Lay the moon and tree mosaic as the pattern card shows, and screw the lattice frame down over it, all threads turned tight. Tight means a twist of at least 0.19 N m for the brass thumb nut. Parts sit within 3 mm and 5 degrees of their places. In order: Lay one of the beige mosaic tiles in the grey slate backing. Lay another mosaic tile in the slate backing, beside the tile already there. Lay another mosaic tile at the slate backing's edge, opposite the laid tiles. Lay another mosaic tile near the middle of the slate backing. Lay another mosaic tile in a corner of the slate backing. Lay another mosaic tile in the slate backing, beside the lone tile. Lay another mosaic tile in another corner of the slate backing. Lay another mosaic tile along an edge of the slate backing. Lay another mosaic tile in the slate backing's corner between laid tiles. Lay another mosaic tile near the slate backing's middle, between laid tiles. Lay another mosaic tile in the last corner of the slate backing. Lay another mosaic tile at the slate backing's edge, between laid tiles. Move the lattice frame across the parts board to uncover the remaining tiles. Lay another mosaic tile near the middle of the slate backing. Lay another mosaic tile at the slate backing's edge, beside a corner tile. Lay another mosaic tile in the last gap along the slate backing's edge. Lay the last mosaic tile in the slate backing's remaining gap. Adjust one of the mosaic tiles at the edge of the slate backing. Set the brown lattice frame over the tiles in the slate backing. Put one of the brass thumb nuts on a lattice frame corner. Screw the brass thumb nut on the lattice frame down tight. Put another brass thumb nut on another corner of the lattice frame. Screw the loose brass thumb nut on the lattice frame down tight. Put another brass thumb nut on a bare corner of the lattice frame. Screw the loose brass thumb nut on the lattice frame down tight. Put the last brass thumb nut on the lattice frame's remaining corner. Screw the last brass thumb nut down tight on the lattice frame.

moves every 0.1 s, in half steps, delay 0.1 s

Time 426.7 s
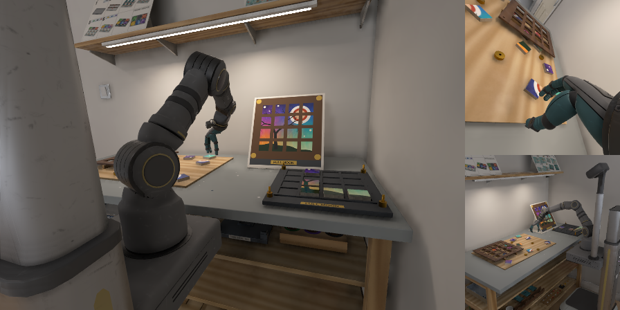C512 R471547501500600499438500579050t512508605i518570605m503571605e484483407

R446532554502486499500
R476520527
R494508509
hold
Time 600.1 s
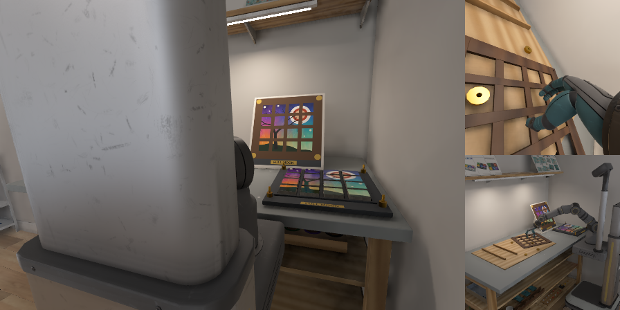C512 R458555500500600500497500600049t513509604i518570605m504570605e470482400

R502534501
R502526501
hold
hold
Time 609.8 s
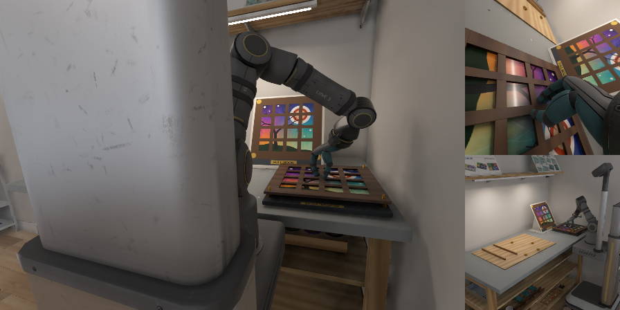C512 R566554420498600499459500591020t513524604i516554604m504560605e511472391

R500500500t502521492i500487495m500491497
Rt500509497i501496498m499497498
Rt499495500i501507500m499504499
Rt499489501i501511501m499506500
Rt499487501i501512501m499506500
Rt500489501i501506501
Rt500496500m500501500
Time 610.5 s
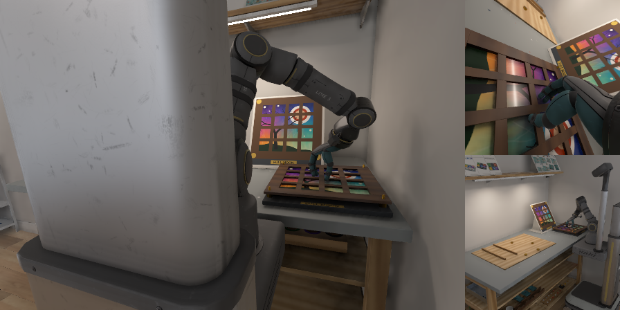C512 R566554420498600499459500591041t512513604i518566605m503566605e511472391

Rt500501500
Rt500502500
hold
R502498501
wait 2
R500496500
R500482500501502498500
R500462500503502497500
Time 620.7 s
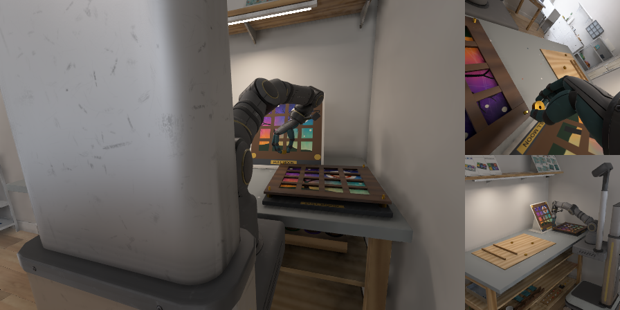C512 R547542462500600500400500504017t513524604i518552605m504555605e519495409

R499534496507500498500
R499540496
R501532498504500499500
R502522501
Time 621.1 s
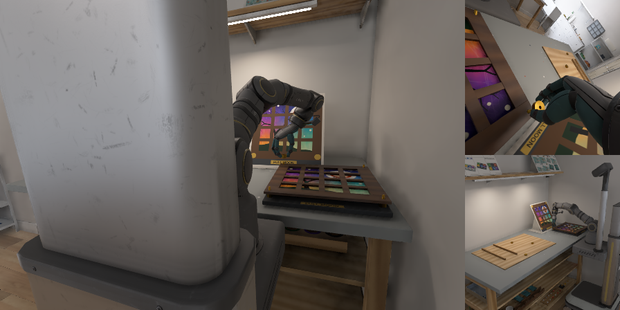C512 R547548462501600503400501504017t513524604i518552605m504555605e517494409

R502516501i499491498m500493497
R500514500
R500512500500508500500
R498508501500544500500
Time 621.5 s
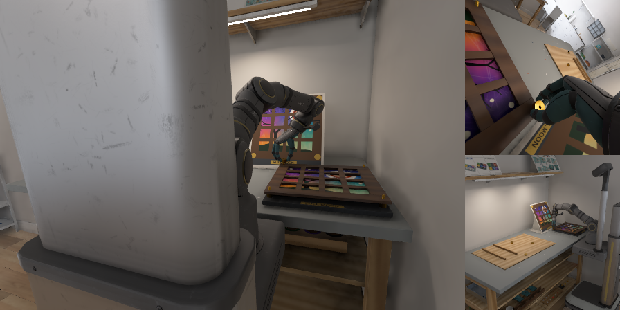C512 R547551462501600504400501504016t514524604i518553605m504554605e516494409

R498502501500588500500e454440477
R498500501500620500500
R499500504500632500500
R499500504500634500500e423424448
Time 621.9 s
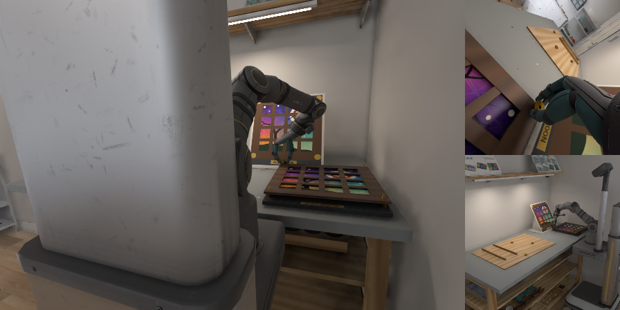C512 R547552462502600503416501554016t514524604i518552605m504554605e507482404

R499500504500628500500t500516495
R501500502500590500500
R502500501
hold
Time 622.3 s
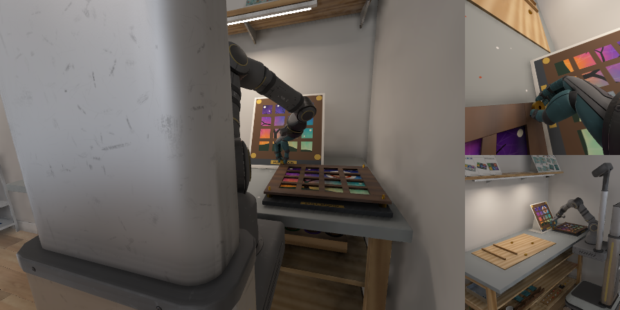C512 R546552462503600501468500595016t513524604i518552605m504554605e497474397

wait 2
Rt500508498i499496499m500497499
R502500501500500500500t499500500i500499500m500499500
Rt500499500i500501500m500501500
Rt500499500i500502500m500502500
Rt500499500i500502500m500502500
Rt500498500i500503500m500503500
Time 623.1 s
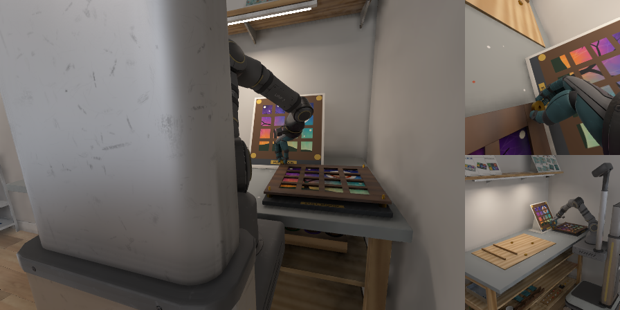C512 R546552462503600501471500596021t513522605i518555606m503557605e497473396

R502500501t500491500i500510500m500508500
hold
Rt500494500
Rm500502500
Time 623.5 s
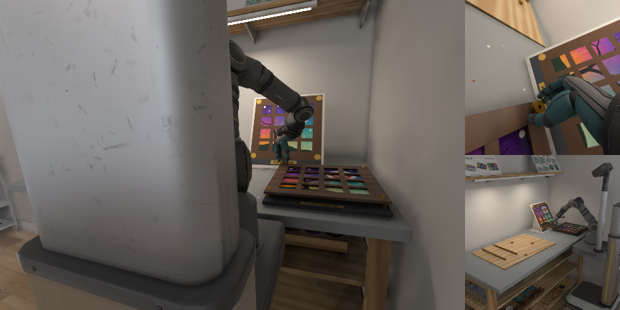C512 R546552463503600501471500596039t513513605i518565606m503565605e497474397

hold
Ri499500500
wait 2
R501500498499486502500
R502498499498464506500
R502498499498444508500
R502498499498434506500e542538536
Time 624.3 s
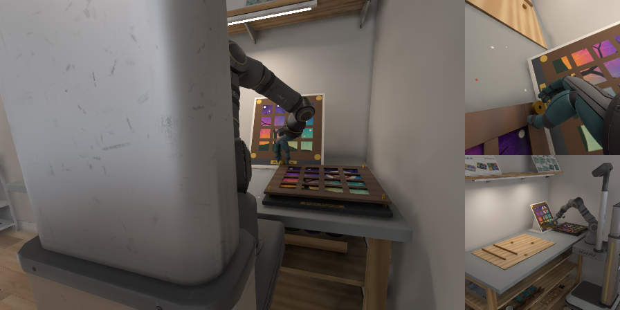C512 R546551462502600501459500591039t513513605i517565606m503565605e501476399

R494500500499444502500
R479498509500466500500
R470498513
R468496512
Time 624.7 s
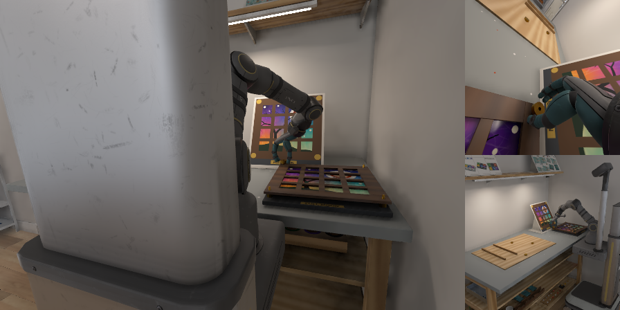C512 R544551463500600500434500575039t513513605i517565606m503565605e503479402

R474498514
R481500518t499503500
R486500521t499505500
R493500525
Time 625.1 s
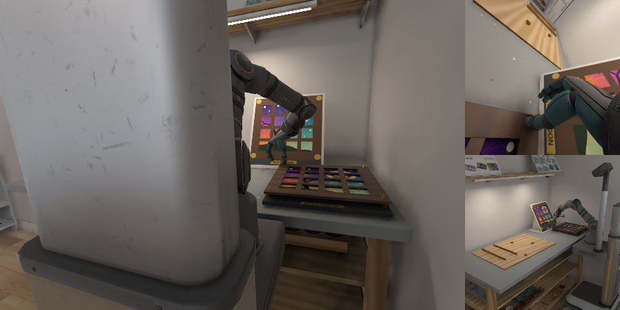C512 R540551465500600500434500575043t515509605i517565606m503565605e502479402

R503500526t496508499
R514500524t494508499
R521500520
R530502512t490504499
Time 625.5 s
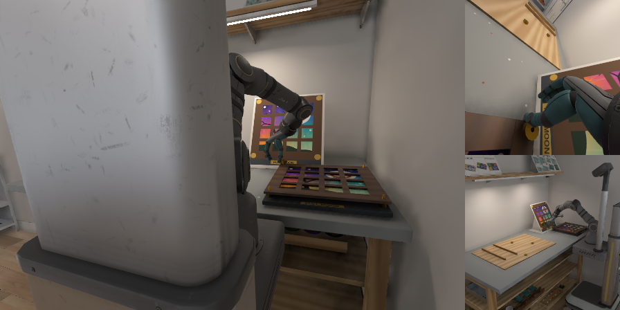C512 R540551469500600500434500575035t520517604i517565606m503565605e503481404

R531500502t490499500
R529502493t492496500
R523500483t494492501
R516500477t497490501
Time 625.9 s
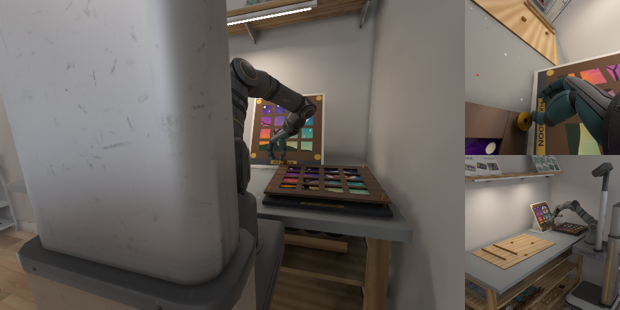C512 R544551470500600500434500575029t509523603i517565606m503565605e506483405

R509500473t500489501
R501502473t503489501
R492502475t505490501
R482500481t507493501
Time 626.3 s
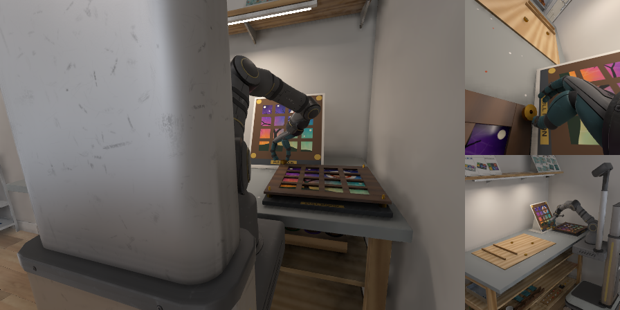C512 R545551466500600500434500575039t505512604i517565606m503565605e505481403

R478500490t508498501
R478498498t506501501e482494497
R480500507t504503500
R482498514t501505500
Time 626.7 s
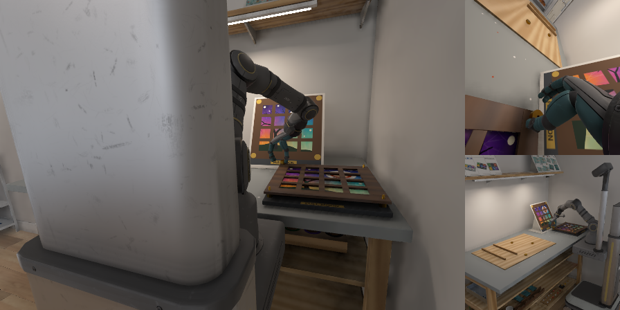C512 R541551464500600500434500575044t514508605i517565606m503565605e502479402

R488500522t500506500
R495500526t498507500
R504500524
R513500522t494506499
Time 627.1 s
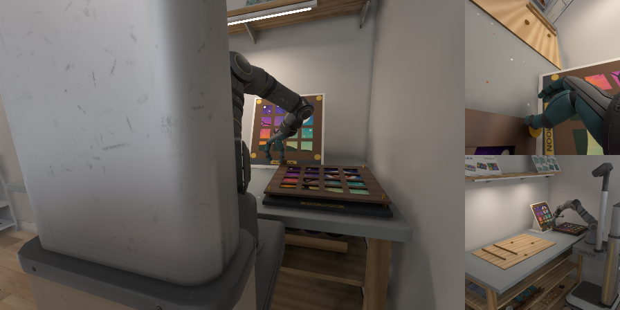C512 R539551467500600500434500575041t519511605i517565606m503565605e502480403

R522500518t492506499
R528500512t490502499
R531500500t490498500
R529502491t492495500
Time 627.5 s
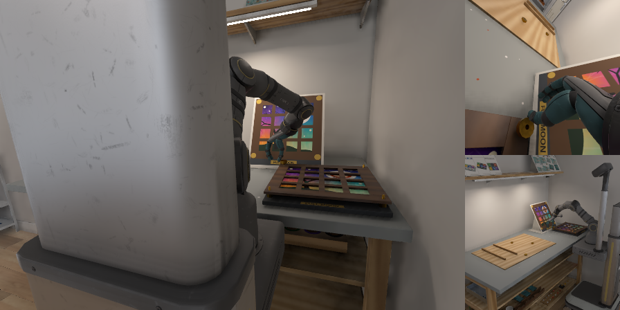C512 R542551470500600500434500575031t514521603i517565606m503565605e504483405

R525502484t494492501
R516500477t498489501
R507500473t501489501
R499500473t503490501
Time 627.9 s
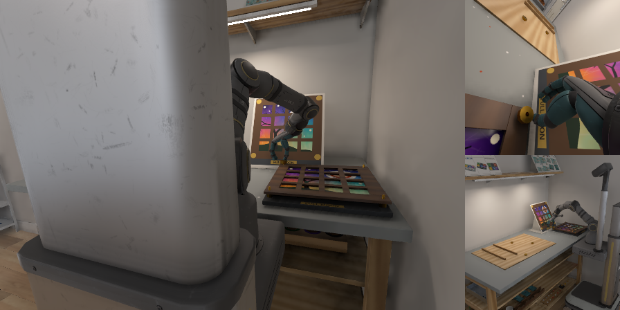C512 R545551468500600500434500575034t506518603i517565606m503565605e506482404

R490500475t506492501
R482500481t508495501
R480500490t508499501
R478500498t506502501
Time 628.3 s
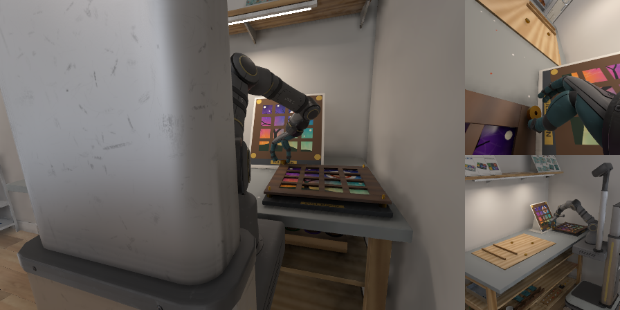C512 R543552464500600500434500575045t511507604i517565606m503565605e503479402

R480500507t502504500
R482500514t499505500
R489498520t498506500
R496498524t498506500
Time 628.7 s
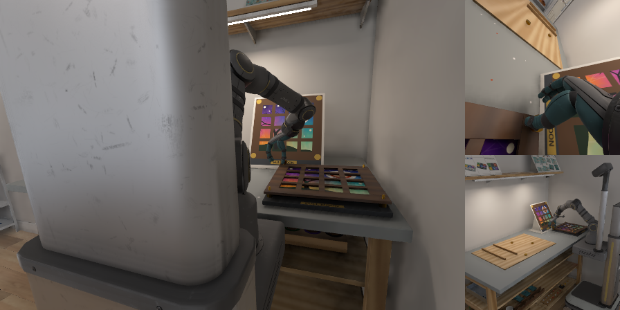C512 R540552466500600500434500575043t516509605i517565606m503565605e502479402

R503500526t496507499
R512500524t494507499
R520500520t491507499
R527500514t490504499
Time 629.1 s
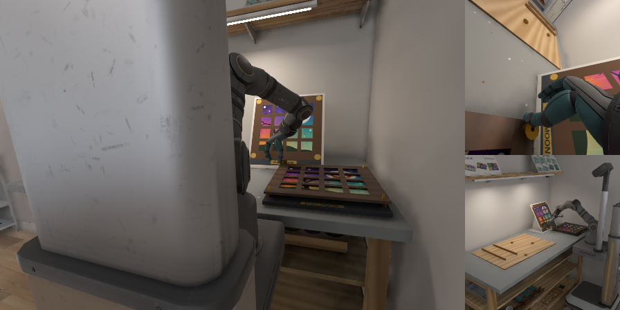C512 R540552469500600500434500575036t521516604i517565606m503565605e503481404

R531500502t488500499e513518512
R529502491t491496500
R525502484t493493501
R518500478t497490501
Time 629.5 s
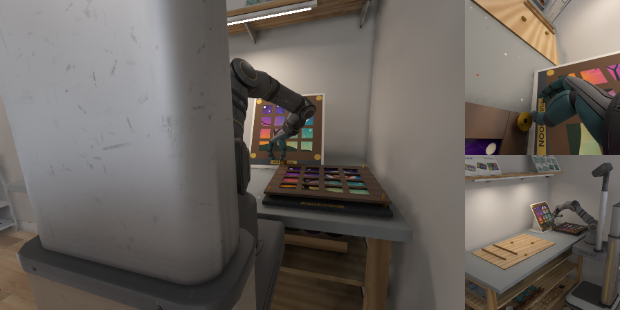C512 R544552470500600500434500575029t509523603i517565606m503565605e505483405

R509500473t500489501
R499500473t502489501
R490500475t504491501
R482500481t507494501
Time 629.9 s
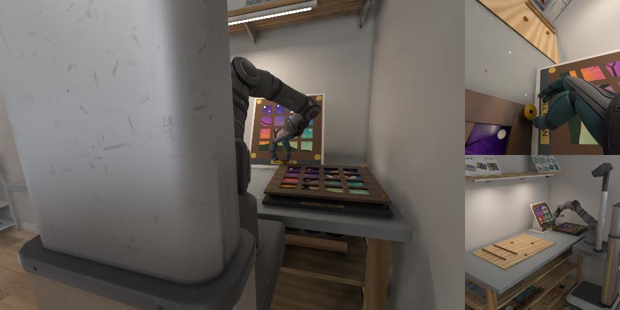C512 R545552466500600500434500575040t504512603i517565606m503565605e505481403

R478500488t509498501
R478500498t508501501
R480500507t506503501
R482500514t504505501
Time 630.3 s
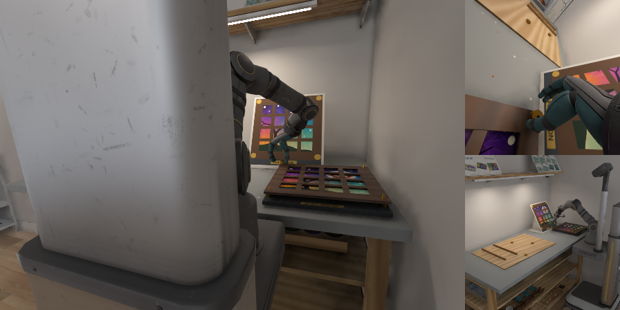C512 R542552464500600500434500575044t513508605i517565606m503565605e502479402

R489500520t502505500
R496500524t499506500
R504500524t498505499
R513500522t496505499
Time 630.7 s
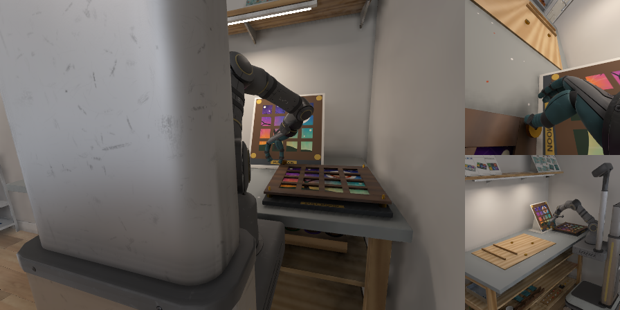C512 R539552467500600500434500575041t519511605i517565606m503565605e502480403

R520500518
R528500512t492502500
R529500501t491498500
R529502491t489495501
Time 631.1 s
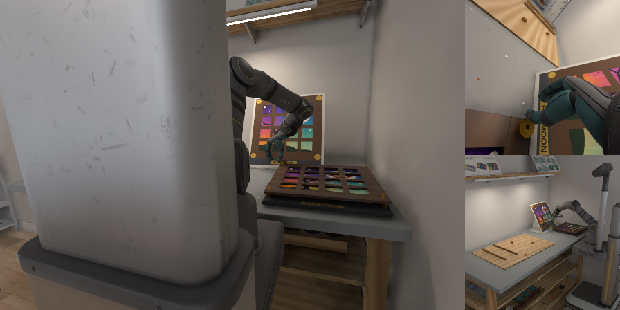C512 R542552470500600500434500575031t519521603i517565606m503565605e504483405

R526502482t490491501
R521502477t492488501
R512502470t497485501
R504502468t501486501
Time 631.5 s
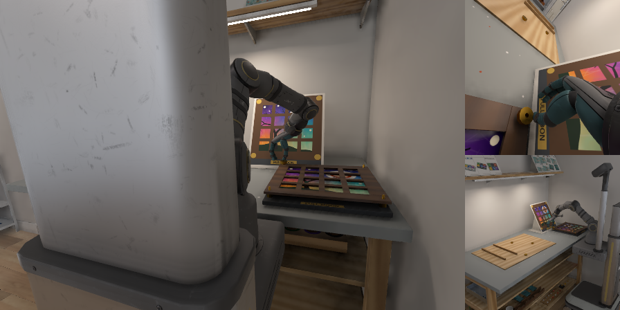C512 R545552468500600500434500575032t506520603i517565606m503565605e506482404

R499500473t504489501e489488493
Rt506495501
R500500494t505503500
Rt504506500
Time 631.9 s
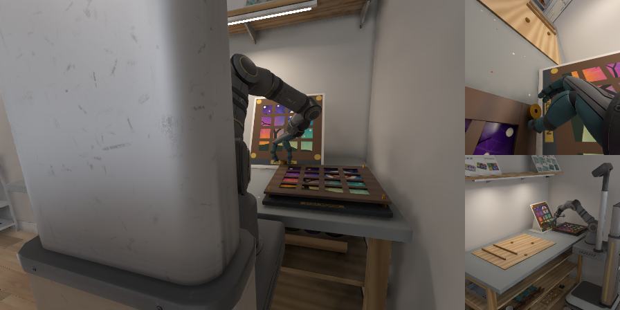C512 R545552464500600500434500575045t510507605i517565606m503565605e504481403

R501500498
hold
R496500499
R486498498
